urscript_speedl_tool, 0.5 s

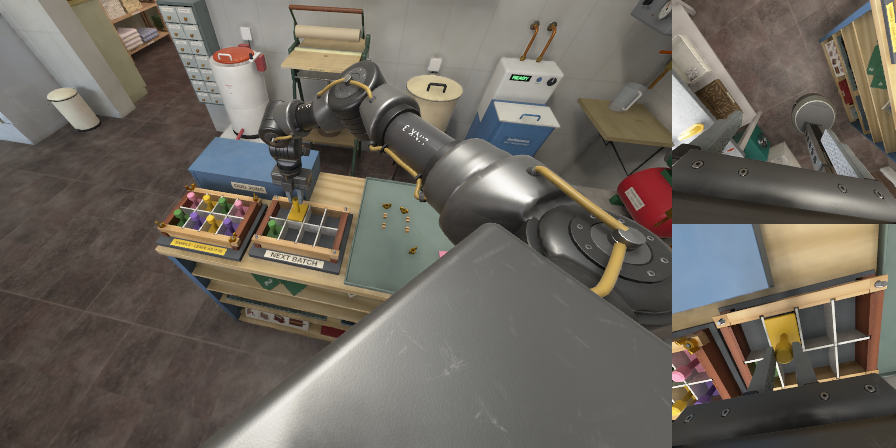R -132 613 568, 0 100 0, 98 0 -22, 24. L -603 249 -64, 0 100 0, 81 0 59, 110. Base. Head -36 53. Camera 1607, 0 80 61, 100 0 0

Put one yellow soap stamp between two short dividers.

speedl(in_tool([0.000, -0.001, 0.009, 0.00, 0.00, 0.00]), a=5) # right
rq_move(214) # right
speedl(in_tool([0.000, 0.000, 0.000, 0.00, 0.00, 0.00]), a=5) # left
rq_move(0) # left
set_base([0.000, 0.000, 0.000])
set_head([0.00, 0.00])
